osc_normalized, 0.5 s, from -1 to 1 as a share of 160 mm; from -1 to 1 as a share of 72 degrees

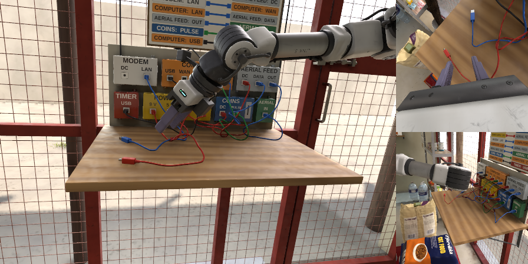R 687 -5 93, 60 19 -78, 29 -96 -1, 44. Base. Camera 254 361 231, 65 -71 -26, -72 -69 7

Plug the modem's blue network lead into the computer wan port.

[0.690, -0.017, -0.115, 0.017, -0.074, -0.155, 0.20, 0.000, 0.000, 0.000]
